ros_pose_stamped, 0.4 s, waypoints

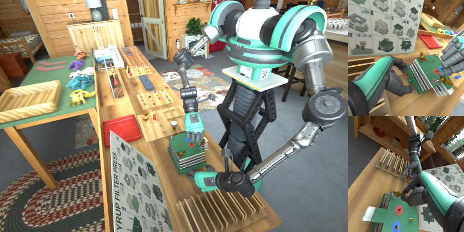R 403 156 141, 1 6 -100, 29 96 6, 0, tips 15 37 125, 17 50 125, 7 45 63, -10 43 56, -22 41 51. L 449 246 87, -35 -76 -56, -94 30 17, 45, tips 15 -17 124, 24 -77 125, 7 -77 125, -10 -40 66, -21 -40 59. Base. Camera 735 661 719, -33 -74 -58, -90 44 -5
right_pose: {position: {x: 0.4033, y: 0.1559, z: 0.1413}, orientation: {x: 0.145, y: 0.989, z: 0.029, w: 0.000}}
right_gripper: {position: 0.0000}
right_thumb: {thumb_x: 0.0146, thumb_y: 0.0366, thumb_z: 0.1247}
right_index: {index_x: 0.0171, index_y: 0.0496, index_z: 0.1250}
right_middle: {middle_x: 0.0065, middle_y: 0.0449, middle_z: 0.0626}
right_ring: {ring_x: -0.0103, ring_y: 0.0427, ring_z: 0.0562}
right_little: {little_x: -0.0219, little_y: 0.0414, little_z: 0.0513}
left_pose: {position: {x: 0.4489, y: 0.2460, z: 0.0870}, orientation: {x: 0.552, y: -0.688, z: 0.211, w: 0.421}}
left_gripper: {position: 0.0447}
left_thumb: {thumb_x: 0.0148, thumb_y: -0.0169, thumb_z: 0.1244}
left_index: {index_x: 0.0238, index_y: -0.0767, index_z: 0.1253}
left_middle: {middle_x: 0.0066, middle_y: -0.0765, middle_z: 0.1254}
left_ring: {ring_x: -0.0100, ring_y: -0.0404, ring_z: 0.0662}
left_little: {little_x: -0.0213, little_y: -0.0396, little_z: 0.0594}
base: {forward: 0.0000, left: 0.0000, turn_left: 0.000}

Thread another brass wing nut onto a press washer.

right_pose: {position: {x: 0.4045, y: 0.1558, z: 0.1420}, orientation: {x: 0.145, y: 0.989, z: 0.030, w: 0.001}}
right_thumb: {thumb_x: 0.0191, thumb_y: 0.0537, thumb_z: 0.1188}
right_index: {index_x: 0.0185, index_y: 0.0406, index_z: 0.1210}
right_middle: {middle_x: 0.0066, middle_y: 0.0449, middle_z: 0.0625}
right_ring: {ring_x: -0.0097, ring_y: 0.0423, ring_z: 0.0558}
right_little: {little_x: -0.0213, little_y: 0.0407, little_z: 0.0515}
left_pose: {position: {x: 0.4486, y: 0.2464, z: 0.0868}, orientation: {x: 0.552, y: -0.688, z: 0.211, w: 0.421}}
left_gripper: {position: 0.0450}
left_thumb: {thumb_x: 0.0150, thumb_y: -0.0170, thumb_z: 0.1245}
left_middle: {middle_x: 0.0067, middle_y: -0.0765, middle_z: 0.1254}
left_ring: {ring_x: -0.0101, ring_y: -0.0405, ring_z: 0.0664}
left_little: {little_x: -0.0217, little_y: -0.0396, little_z: 0.0588}
base: {forward: 0.0002, left: -0.0003, turn_left: 0.001}
